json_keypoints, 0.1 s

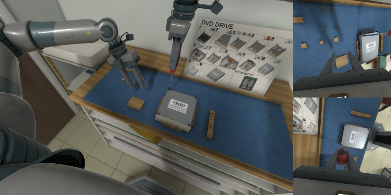R 566 100 204, -2 0 -100, -100 -2 2, 33. L 506 238 79, -1 -40 -92, -2 -92 40, 50. Camera 127 32 510, 59 25 -77, 39 -92 0
{"right": {"points": [567.7, 99.8, 324.0, 591.9, 100.7, 203.6, 539.2, 99.4, 204.5]}, "left": {"points": [507.2, 286.5, 188.7, 505.3, 206.2, 92.8, 506.9, 270.5, 64.7]}}

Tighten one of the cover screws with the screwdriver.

{"right": {"points": [566.3, 100.4, 324.0, 580.6, 113.0, 203.6, 548.1, 85.3, 204.5]}, "left": {"points": [507.2, 286.4, 188.6, 505.3, 206.1, 92.8, 506.9, 270.4, 64.6]}}
